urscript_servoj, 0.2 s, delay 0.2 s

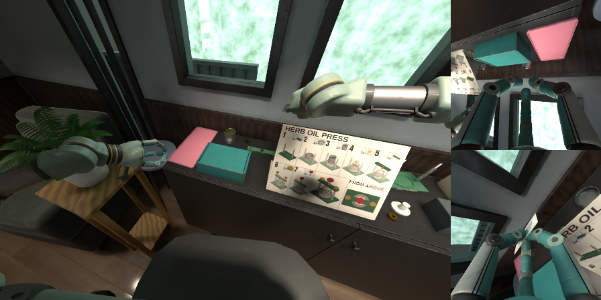R joints 113 39 -106 114 72 -93 -60, 643 -200 350, 85 -13 -50, -50 7 -87, 0, tips 0 -7 146, 6 4 145, -6 4 145. L joints 38 80 -44 127 81 -42 -35, 493 295 201, 67 -47 -58, 26 87 -41, 12, tips 0 14 147, 12 -7 147, -12 -7 147. Torso joints 388. Base. Head 6 43. Camera 108 10 608, 72 8 -69, 10 -99 0
servoj([1.9688, 0.6783, -1.8488, 1.9920, 1.2635, -1.6220, -1.0452]) # right
rq_move(255) # right
set_thumb([0.000, -0.007, 0.146]) # right
set_index([0.006, 0.004, 0.145]) # right
set_middle([-0.006, 0.004, 0.145]) # right
servoj([0.6685, 1.3998, -0.7620, 2.2115, 1.4088, -0.7395, -0.6188]) # left
rq_move(233) # left
set_thumb([0.000, 0.014, 0.147]) # left
set_index([0.012, -0.007, 0.147]) # left
set_middle([-0.012, -0.007, 0.147]) # left
set_torso([0.388])
set_base([0.000, 0.000, 0.0000])
set_head([0.1039, 0.7512])

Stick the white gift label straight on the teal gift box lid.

servoj([1.9925, 0.5899, -1.8513, 1.9944, 1.3225, -1.7017, -0.9408]) # right
set_thumb([0.000, 0.004, 0.140]) # right
set_index([-0.005, -0.004, 0.138]) # right
set_middle([0.004, -0.003, 0.138]) # right
servoj([0.7040, 1.2926, -0.7796, 2.2117, 1.3700, -0.8661, -0.5129]) # left
rq_move(209) # left
set_thumb([0.000, 0.021, 0.147]) # left
set_index([0.018, -0.010, 0.147]) # left
set_middle([-0.018, -0.011, 0.147]) # left
set_base([0.000, 0.000, 0.0003])
